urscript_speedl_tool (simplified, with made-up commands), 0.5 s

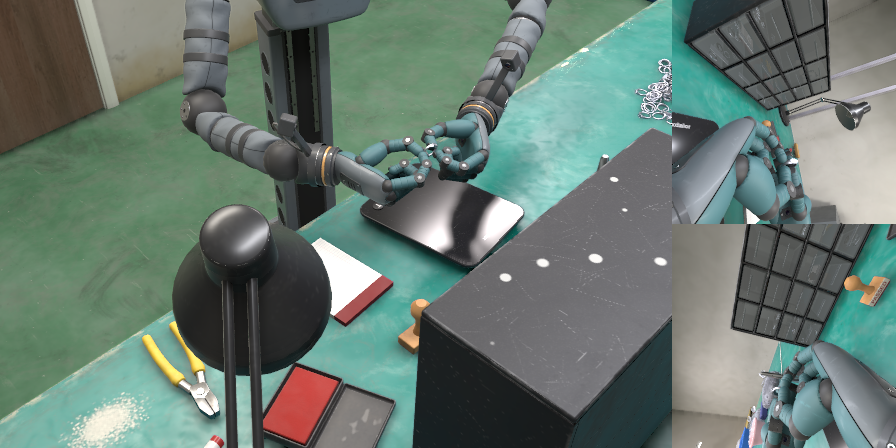R 112 639 871, 92 -27 29, 37 27 -89, 0, tips 17 40 106, 20 52 108, 6 45 63, -10 43 56, -22 42 50. L 112 643 873, -85 -22 -47, -42 -26 87, 0, tips 17 -35 106, 19 -55 108, 6 -45 64, -10 -42 56, -22 -42 51. Camera 1581, -2 66 75, 100 3 0

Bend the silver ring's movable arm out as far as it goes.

right: speedl(in_tool([0.000, 0.000, 0.000, 0.00, 0.00, 0.00]), a=5)
right: rq_move(255)
right: set_thumb([0.000, 0.000, 0.000])
right: set_index([0.000, 0.000, 0.000])
right: set_middle([0.000, 0.000, 0.000])
right: set_ring([0.000, 0.000, 0.000])
right: set_little([0.000, 0.000, 0.000])
left: speedl(in_tool([0.000, 0.000, 0.000, 0.00, 0.00, 0.00]), a=5)
left: rq_move(243)
left: set_thumb([0.000, 0.000, 0.000])
left: set_index([-0.001, -0.003, 0.000])
left: set_middle([0.000, 0.000, 0.012])
left: set_ring([0.001, 0.004, 0.013])
left: set_little([-0.001, 0.002, 0.010])
